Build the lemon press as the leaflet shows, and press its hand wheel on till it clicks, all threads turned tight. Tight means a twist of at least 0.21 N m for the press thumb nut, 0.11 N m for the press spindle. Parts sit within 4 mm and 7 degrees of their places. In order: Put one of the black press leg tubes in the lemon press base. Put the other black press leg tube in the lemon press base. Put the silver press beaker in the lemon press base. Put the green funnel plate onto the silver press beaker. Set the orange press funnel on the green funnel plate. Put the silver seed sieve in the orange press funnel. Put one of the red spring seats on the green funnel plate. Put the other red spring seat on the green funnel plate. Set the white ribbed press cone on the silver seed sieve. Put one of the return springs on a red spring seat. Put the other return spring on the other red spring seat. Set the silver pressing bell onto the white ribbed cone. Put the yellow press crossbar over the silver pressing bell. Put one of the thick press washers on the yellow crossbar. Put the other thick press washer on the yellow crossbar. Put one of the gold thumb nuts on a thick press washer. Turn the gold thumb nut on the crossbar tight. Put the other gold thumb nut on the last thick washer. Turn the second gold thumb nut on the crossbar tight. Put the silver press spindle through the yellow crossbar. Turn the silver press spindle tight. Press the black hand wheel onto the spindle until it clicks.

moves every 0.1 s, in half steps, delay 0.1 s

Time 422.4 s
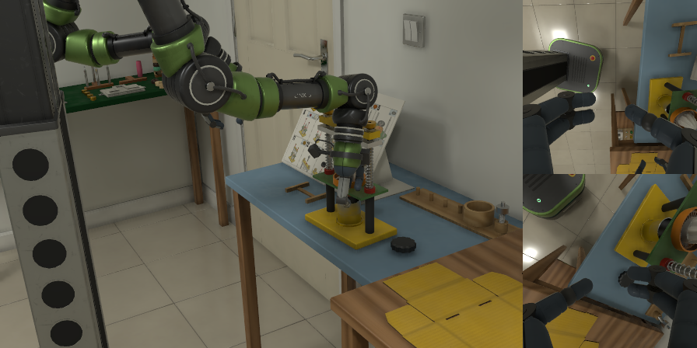C521 R537634562505596529529471591040t500471630i512528630m488528631e465555523 L472604614500600501593500535035t500527630i512475631m488475631e371548627

R530512423486416494500
R527510426487418494500
R521506436489430493500
R516504451492446494500
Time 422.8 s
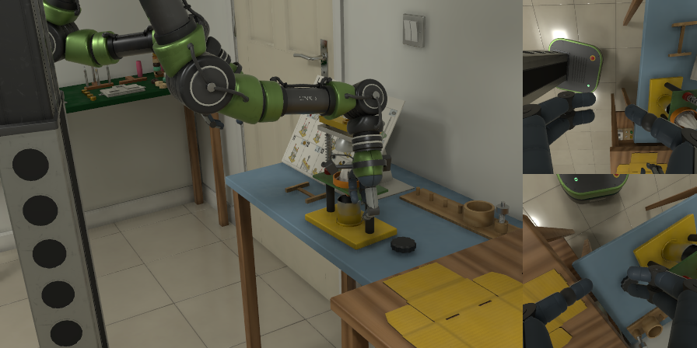C521 R543636550495597522484477596040t500471630i512528630m488528631e466555521 L472604614500600501593500535035t500527630i512475631m488475631e371548627

R510500467494468496500
hold
R500500494499494498500
hold
